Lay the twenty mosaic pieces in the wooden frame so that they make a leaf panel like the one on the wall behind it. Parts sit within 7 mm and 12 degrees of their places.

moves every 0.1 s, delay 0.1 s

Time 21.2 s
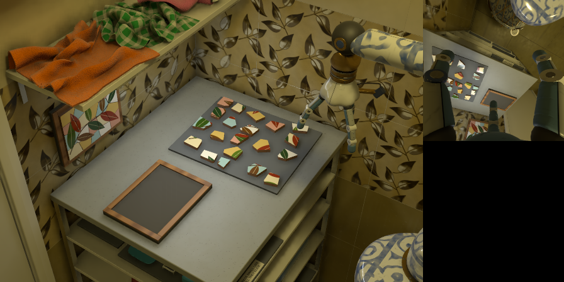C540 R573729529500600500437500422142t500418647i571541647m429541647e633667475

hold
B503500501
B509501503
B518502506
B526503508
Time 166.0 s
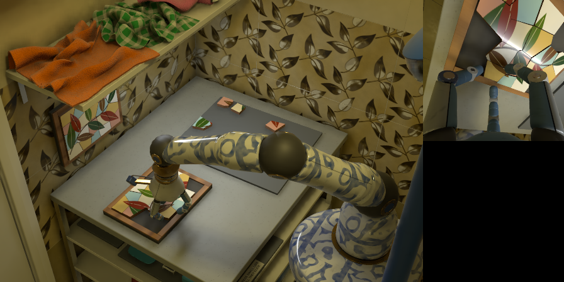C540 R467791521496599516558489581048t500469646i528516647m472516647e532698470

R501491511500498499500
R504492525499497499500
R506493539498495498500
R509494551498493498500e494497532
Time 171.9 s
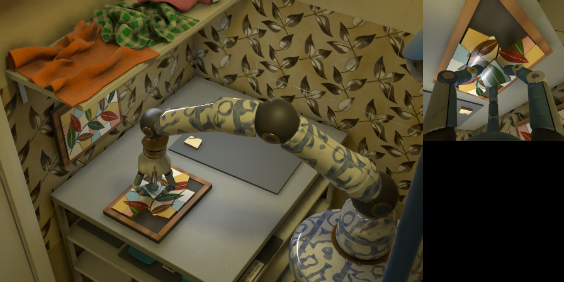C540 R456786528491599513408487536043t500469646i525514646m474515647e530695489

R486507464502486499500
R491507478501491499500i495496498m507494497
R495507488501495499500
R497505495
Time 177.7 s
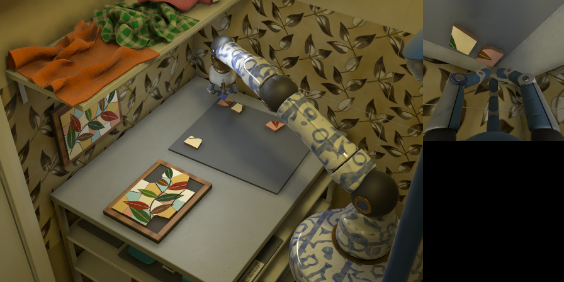C540 R508788654501591542414479547014t500485646i513508646m487507647e541723554

R501504505
hold
hold
hold
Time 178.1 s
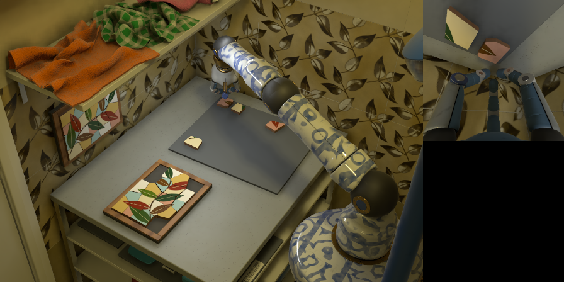C540 R509789656501590543414478547014t500485646i513508646m487507647e541724555

hold
hold
R499506503
R499511507501500499500
R499513507
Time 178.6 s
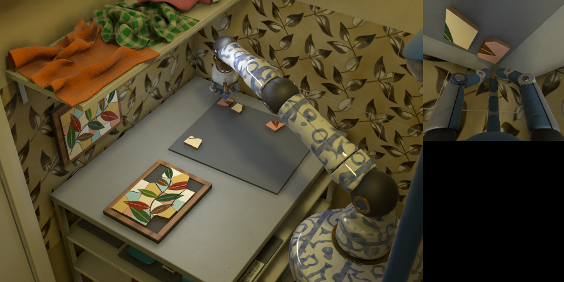C540 R509791657501590543414478547014t500485646i513508646m487507647e542727556

R499511504
R499508503
R499506501
R497504497
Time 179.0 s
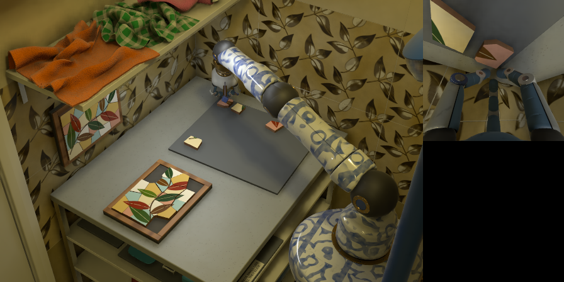C540 R509795659502590544414479547014t500485646i513508646m487507647e542730558

R495501493
R494500489
R493500485
R490500480
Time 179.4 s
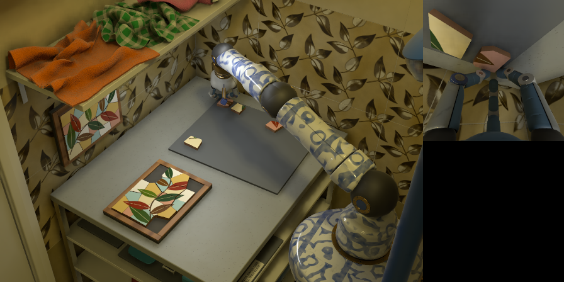C540 R507795654501590544414478546014t500485646i513508646m487507647e539725554

R489501477
R489501476
R489500477
R488500477
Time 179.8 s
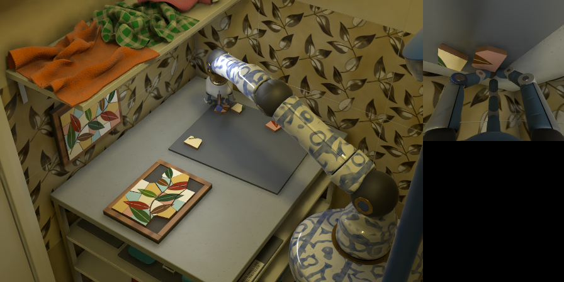C540 R503795646501590544414478546014t500485646i513508646m487507647e535718545

R488501476
R488501476
R489501476
R489501478e493493483
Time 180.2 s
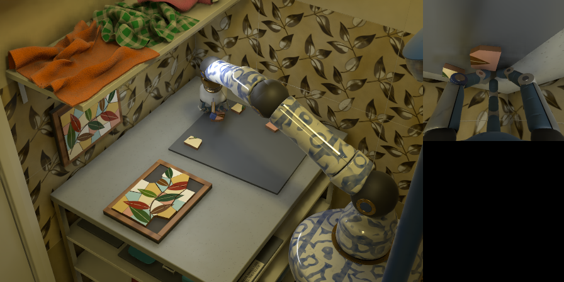C540 R498795636501590544414478546014t500485646i513508646m487507647e531714538

R490501481e494495485
R491501485e496496489
R494501489t500499501
hold
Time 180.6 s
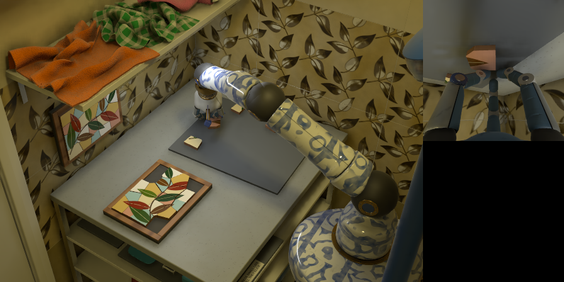C540 R494795628502590544414479546013t500485646i513508646m487507647e529712532

R498501498
hold
hold
R499499501
R500496502
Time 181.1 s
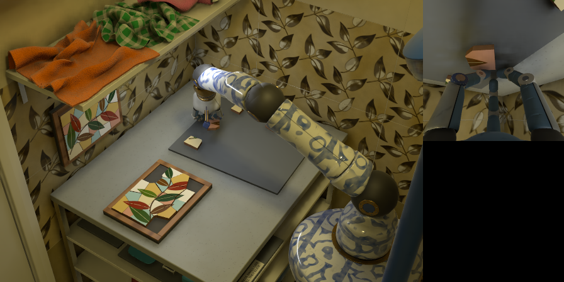C540 R494795627502590544414479546014t500485647i513508646m487507647e529712532

R500492502
R500490500500501501500t500498500i502501500m497501500
R499492499498501501500t500492499i507504500m493504500
R500494497495502501500t500487499i512507500m488507500
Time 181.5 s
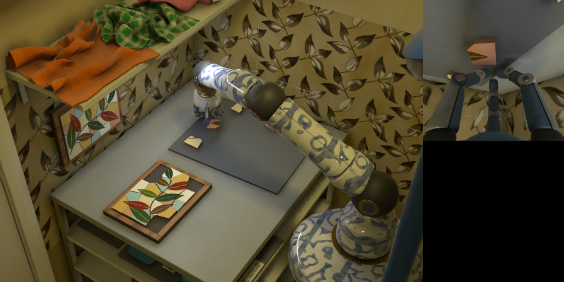C540 R494791628501590543415478547019t500482647i515509646m485509647e530710532

R502496494490504501500t500485500i514508500m486508500
R504497491485506502500
R505499488481507502500
R506500487479508502500
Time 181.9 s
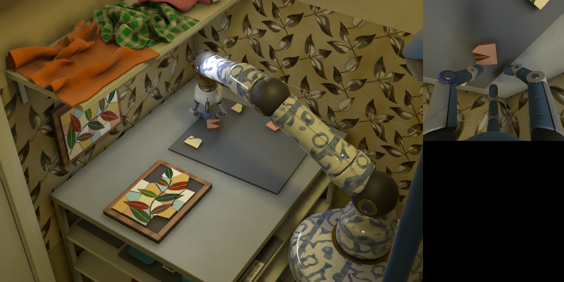C540 R496790623501597524419487558048t500468647i528516646m472516647e534711539

R505501489481507502500
R504503491485506501500
R502504493490504500500
R501504496494502500500
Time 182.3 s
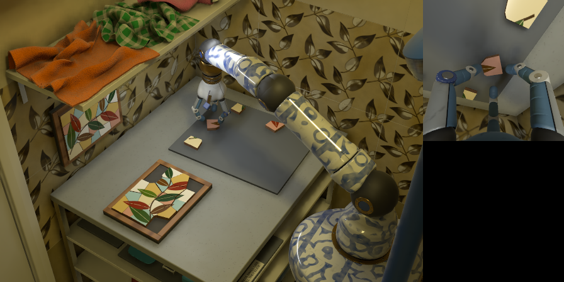C540 R498790619500600503425498566050t500467647i528517646m471517647e538716547

hold
hold
hold
R499508501499500500500
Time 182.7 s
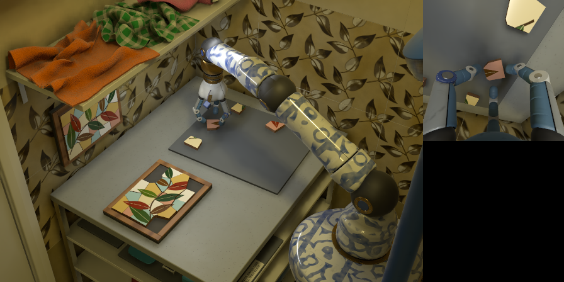C540 R499791618500600500426500567050t500467647i528517646m471517647e538717548

R498515502498499500500
R498515501
R499511500t500504500i498499500m502499500
R499506499t500506500i496498500m504498500
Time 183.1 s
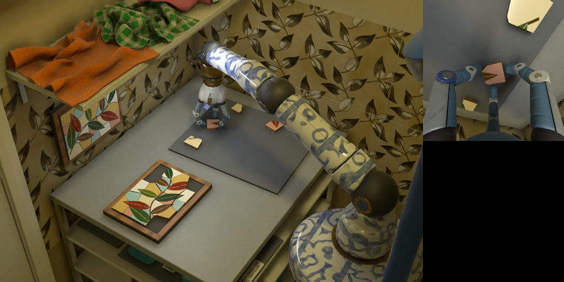C540 R498796619500600498425501566050t500467647i528517646m471517647e538721550

R499504500t500506500
Rt500506500i496498500m504498500
Rt500501499i501500500m501499500
Rt500504499i496497499m504497499
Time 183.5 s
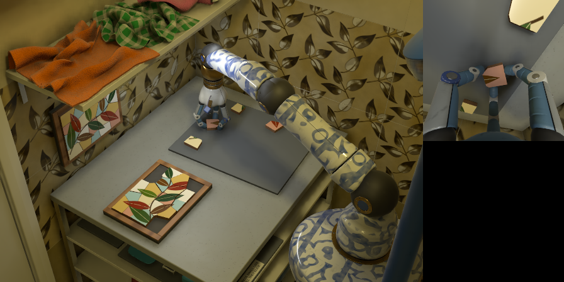C540 R498797619500600498425501566042t500473647i526515647m474516647e538721550

Rt500506497i493495497m507495497
Rm507496498
Rt500506498
hold
R499500500m506496498
R499498500
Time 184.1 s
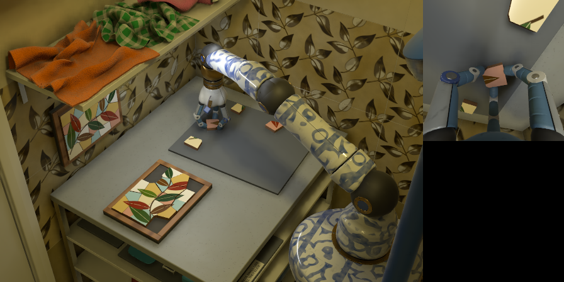C540 R498797619500600498425501566040t500473646i525514646m475515646e538721550

R499494500
R498490499
R497488497500501500500
R494488493499502499500
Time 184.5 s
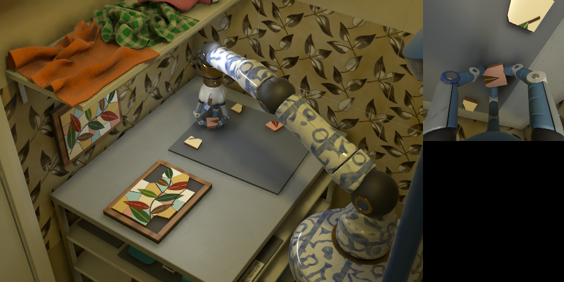C540 R498793618500600498425501567040t500473647i525514646m475515646e538719550

R487488482499505499500
R479488470498509499500
R471488459498512499500
R466492453498514499500
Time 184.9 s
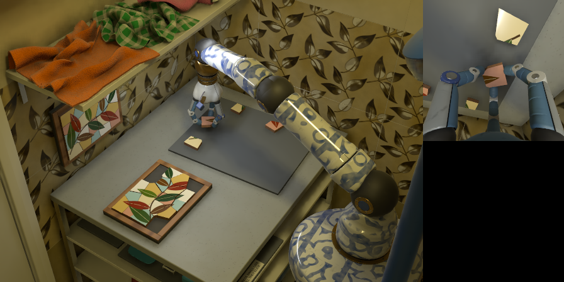C540 R490787607501600496434504575040t500473647i525514646m475515646e534715543

R464493448497515498500e484493470
R464495447497515498500
R463498449497515498500
R463499448497515498500
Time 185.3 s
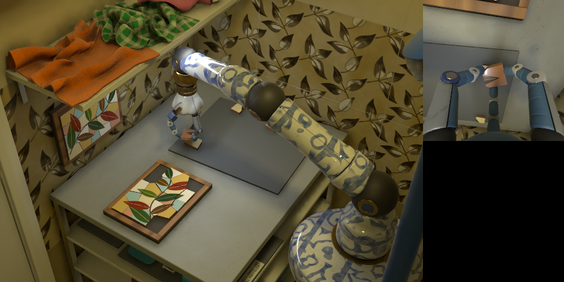C540 R476785587502600492450507587040t500473647i525514646m475515646e527713530

R463501449497515498500
R465503450497514498500
R469506456498513499500
R474507463498511499500
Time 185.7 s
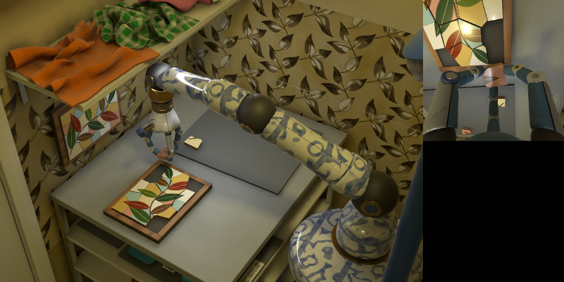C540 R461785565503599488471512595040t500473647i525514646m475515646e521716522

R482508475499507499500
R489509487499504499500i493497498m506495498
R494506494
hold
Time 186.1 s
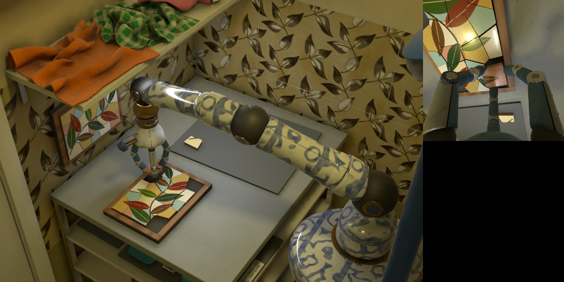C540 R454788556503599486481514597040t500473647i524515646m475515646e519720519

hold
R498506501500500498500
R498510501501501497500
R498511500501501497500
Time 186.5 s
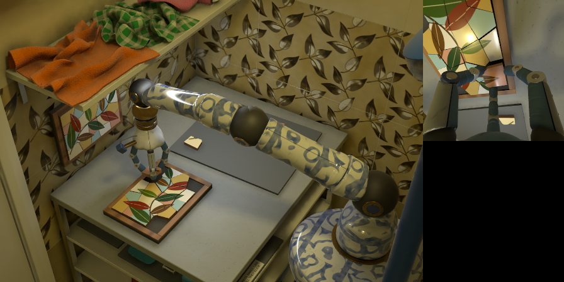C540 R454790556505599486481514597040t500473647i524515646m474515646e518722520

R498507499
R498506500
R499505500
R499504500i494495498
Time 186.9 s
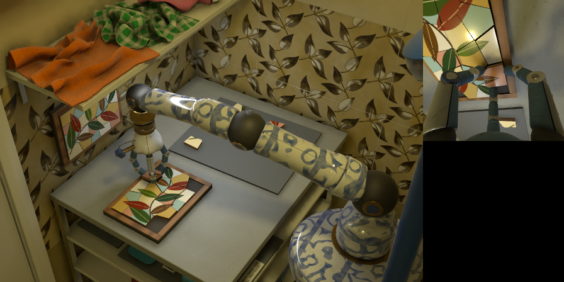C540 R454793556507599487482514597040t500473647i524515646m474515646e518724520

R498502499t500504499i496496499m505497499
Rt500502500i499499500m502499500
R499501499t500499500i500501500m499500500
Ri501501500m499501500
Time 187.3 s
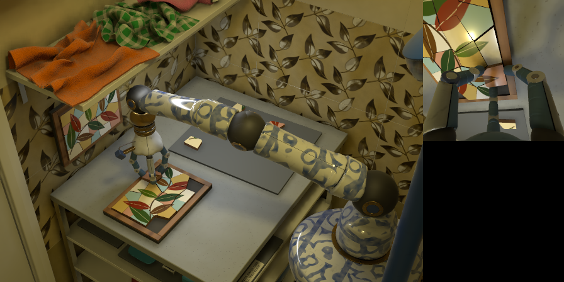C540 R454794556507599487482514597042t500473647i525515646m474515647e518724520

Rt500498500i502501500m498501500
Rt500498500i502502500m498501500
Rt500497500i503502500
Ri503502500
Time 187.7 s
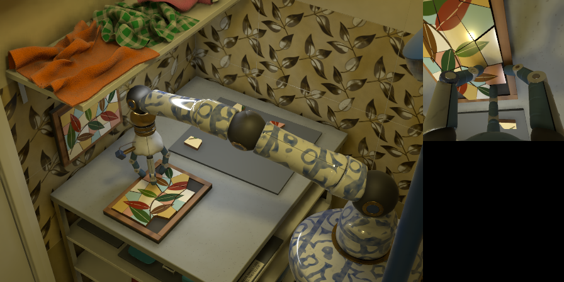C540 R454794556507599487482514597046t500470647i526516646m472516647e518724520

Ri503502500m501500500
hold
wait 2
R498499500i502502500m499500499
R498497500
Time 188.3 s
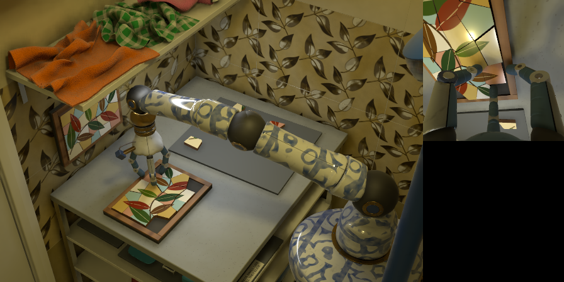C540 R454793556507599487482514597049t500469647i529518646m472516646e518724520

R499493500t500498500i500500501m499500500
R500490500t500500499i499498501m501500501
R503490503500499500500t500502499i499498500m502499500
R508492507500497500500t500506498i495496498m506497498
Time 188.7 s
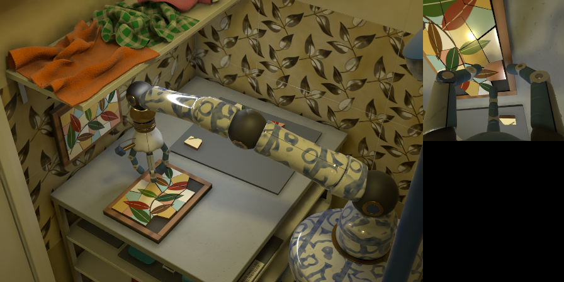C540 R456789557506599487481514597048t500469646i529517646m473516646e518722520

R520492514500495501500t500501500i499499500m501499500e509477495
R531492521501493502500t500498501i499499501m499500501
R540493527501490502500i501500501
R545496532501488501500
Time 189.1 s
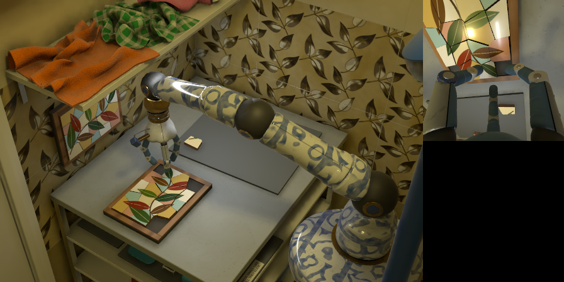C540 R468786565505599488470512595046t500469647i527516647m473515647e524710519

R547498533502488501500
R548498532502489501500
R548498532502488501500
R548500533502488501500
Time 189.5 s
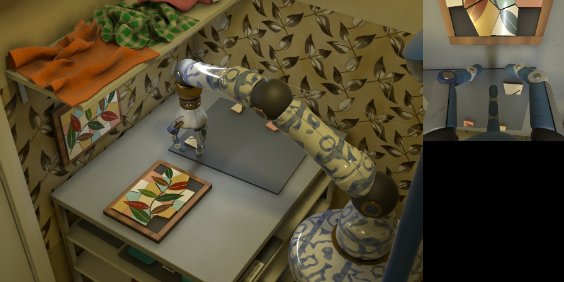C540 R489785579503600491454509588047t500468647i527516647m473515647e534699522

R547501532502488501500
R547501532501488501500e518489514
R548501533501488501500
R548502533502489501500
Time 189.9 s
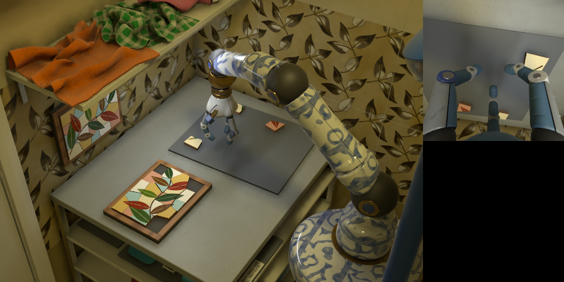C540 R511785593502600494438506578047t500468647i528516647m473515647e542693528

R548503532502489501500
R547504531502488500500
R546505531502488500500
R544506531502489501500
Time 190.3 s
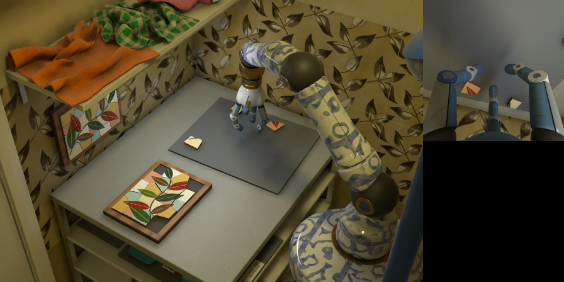C540 R532787606501600497425503566047t500468647i528516647m473515647e551692536

R538507526502491501500
R530508520502492500500
R519508512
R509507507501498500500
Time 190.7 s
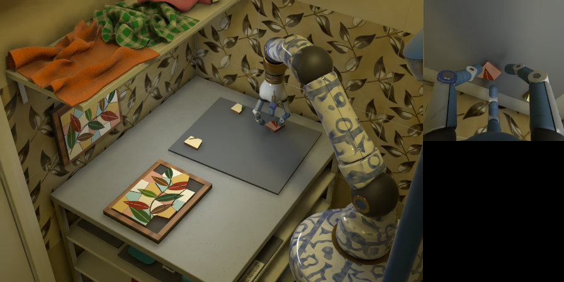C540 R547790616500600499418500557047t500468647i527516647m473515647e557693543

R502504503
hold
hold
hold
hold
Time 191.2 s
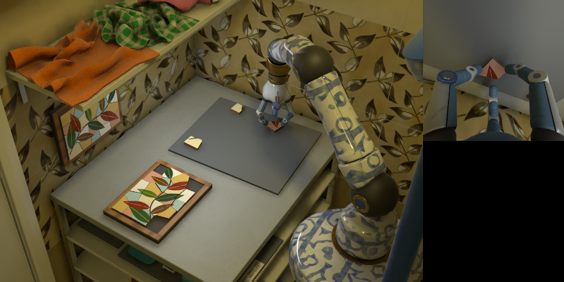C540 R547791616500600499418500557047t500468647i527516647m473515647e557693543

hold
hold
R499500499
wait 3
R499507499500499499500e496504501
R499512499501498499500
R498513499
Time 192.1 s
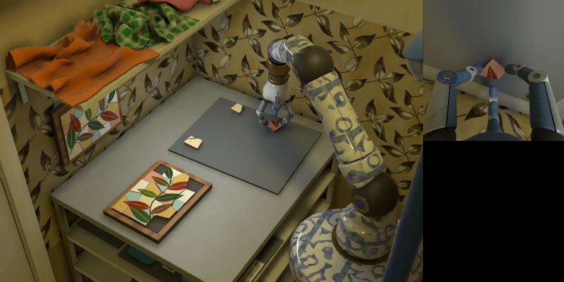C540 R547793616500600500417500556047t500468647i527516647m473515647e556694543

R499510499t500503500i497499500m503498500
R499506500t500506500i496498500m505497500
R498504500i496498500m505497500
Rt500506500i496497500m505497500
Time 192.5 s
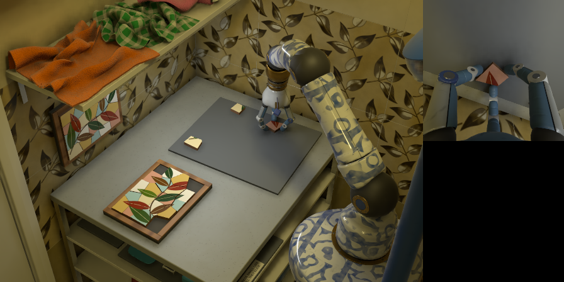C540 R547796616500600500417500555041t500472647i525515647m476514647e555695544

Rt500500499i496497500m501500500
Rt500503499i497499499m504498498
Rt500507497i494497497m509496496
Rt500506498i496498498m507496497
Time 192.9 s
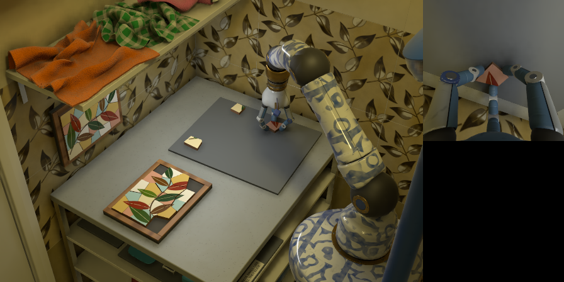C540 R547796616500600500417500555037t500474647i523513646m477513647e555695544

hold
R499500500t500504499i495498498
R499498500
R499496500
R499492500
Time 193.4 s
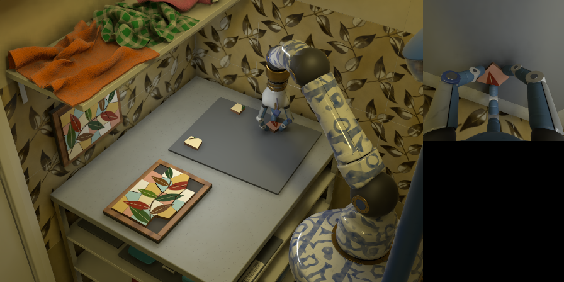C540 R547796616500600500417500555037t500474647i524513646m477513647e556695544

R499489499
R496488496500497500500
R491489491500493500500
R481489480499485501500
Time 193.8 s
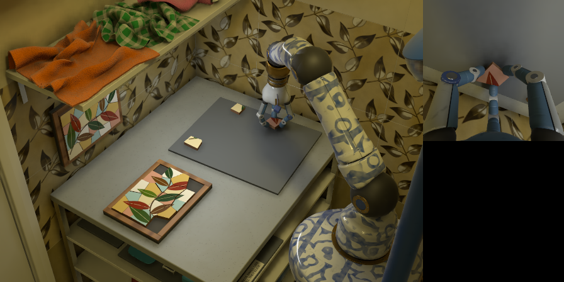C540 R546791615500600500415500553037t500474647i524513646m477513647e556692541

R471489468499478502500
R464490460500471502500
R459492455500466502500
R457494452500465502500t500505498i494498498
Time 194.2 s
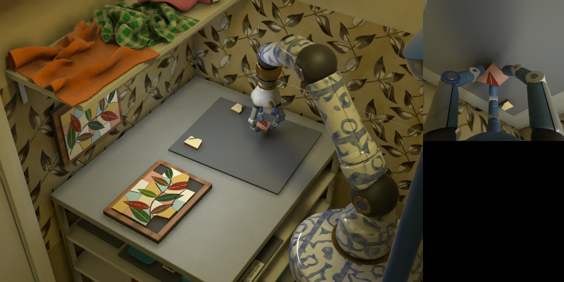C540 R533787601497600500402497519037t500474647i524513646m477513647e558685531

R457496451500465503500t500506498i493497498m507495497
R457497452500465503500m508495497e500491480
R457498453501465503500
R456500452502464503500
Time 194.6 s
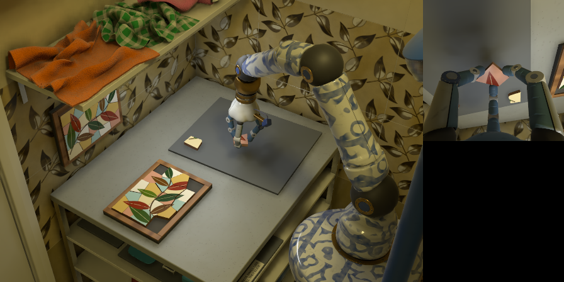C540 R514785580493600499406493466037t500474646i523514646m477513647e557680522

R457501452502465503500
R458503453502466503500
R459504455502467504500
R465506461502472503500
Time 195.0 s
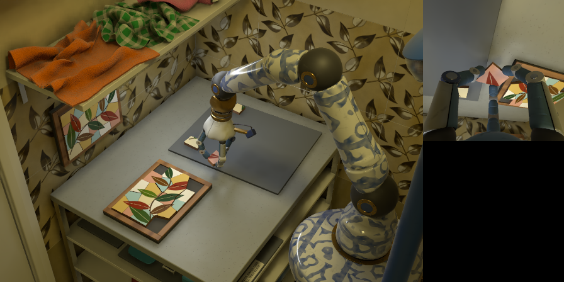C540 R496785560490599498437492423037t500474646i523514646m477513647e555680517

R472508469502477503500
R482509480501485502500t500505499m507495498
R490508490500493501500t500504499i495498498m506496498
R495505496
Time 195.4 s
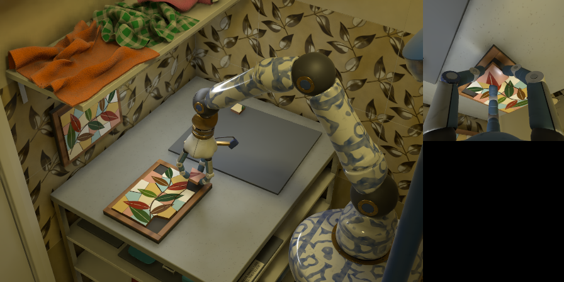C540 R486788548487599497463493408037t500474647i523514646m477513647e552682516

R498502499500499500500m506496498
hold
hold
R499504500500501501500
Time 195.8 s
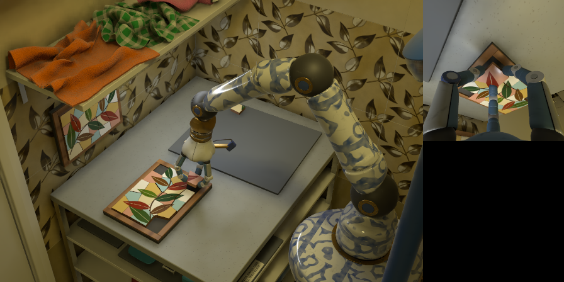C540 R485789548487599497464492407037t500474647i523514646m477513647e551682516

R499507500501501501500
R499509500
R499509500
R499507500
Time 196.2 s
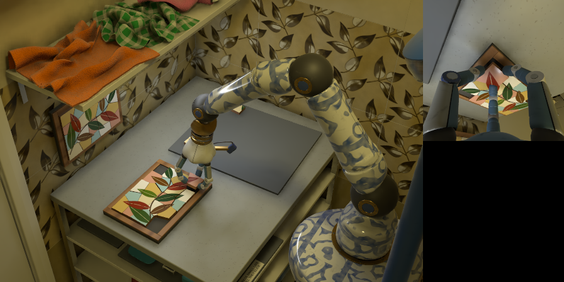C540 R485792548486599498463493407037t500474647i523514646m477513647e550682517

R499505500
hold
R498502500t500503499i496499499m505497498
Rt500501500i499500500m502499500
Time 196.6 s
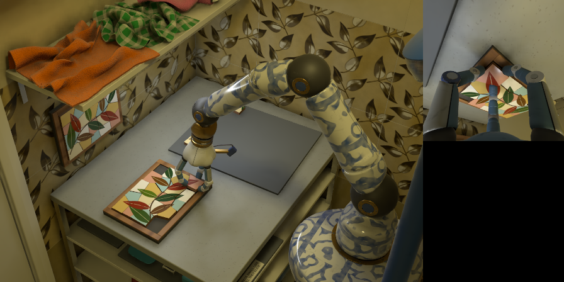C540 R485794548486599498463493407037t500474647i523514646m477513647e550683517

Rt500499500i501500500m499500500
Rt500499500i501501500m499501500
Rt500498500i502501500m498501500
Rt500497500m498501500
